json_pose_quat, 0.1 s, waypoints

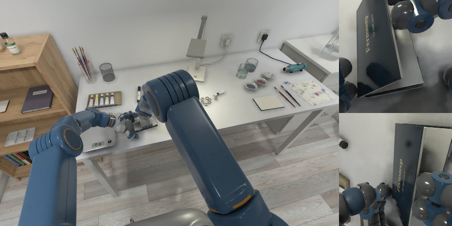R 642 -30 81, 53 7 -85, -84 -10 -53, 36, tips 0 -30 108, 15 28 109, -15 28 109. L 633 30 29, 8 -76 -64, -99 2 -15, 92, tips 0 61 115, 15 -53 117, -15 -54 117. Camera 56 -19 763, 63 -16 -76, -24 -97 0
{"right": {"position": [0.642, -0.030, 0.081], "rotation": [0.208, -0.719, 0.638, -0.183], "gripper": 0.036, "thumb": [0.000, -0.030, 0.108], "index": [0.015, 0.028, 0.109], "middle": [-0.015, 0.028, 0.109]}, "left": {"position": [0.633, 0.030, 0.029], "rotation": [0.251, 0.613, -0.668, 0.340], "gripper": 0.092, "thumb": [0.000, 0.061, 0.115], "index": [0.015, -0.053, 0.117], "middle": [-0.015, -0.054, 0.117]}}

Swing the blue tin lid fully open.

{"right": {"position": [0.657, -0.029, 0.091]}, "left": {"position": [0.631, 0.062, 0.049], "rotation": [0.248, 0.614, -0.667, 0.341], "gripper": 0.086, "thumb": [0.000, 0.055, 0.116], "index": [0.016, -0.053, 0.117], "middle": [-0.016, -0.053, 0.118]}}
